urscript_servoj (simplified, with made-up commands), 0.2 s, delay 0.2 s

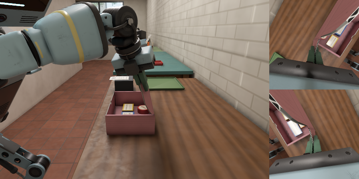R joints 137 28 -85 69 97 -78 -34, 692 -142 188, 31 31 -90, 93 -28 23, 2. L joints 131 29 -73 71 88 -84 -31, 689 156 188, 32 -30 -90, -92 -33 -22, 2. Torso joints 276. Base. Camera 672 -669 358, -2 95 -32, 100 1 -1
right: servoj([2.3908, 0.4915, -1.4762, 1.2003, 1.6974, -1.3626, -0.5948])
right: rq_move(250)
left: servoj([2.2797, 0.5111, -1.2739, 1.2402, 1.5433, -1.4671, -0.5359])
left: rq_move(250)
set_torso([0.276])
set_base([0.000, 0.000, 0.0000])

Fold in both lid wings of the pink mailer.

right: servoj([2.3964, 0.5346, -1.4940, 1.3407, 1.6095, -1.3089, -0.2413])
right: rq_move(254)
left: servoj([2.2727, 0.5412, -1.2845, 1.3651, 1.4629, -1.4454, -0.2008])
left: rq_move(254)
set_base([0.000, 0.000, -0.0004])
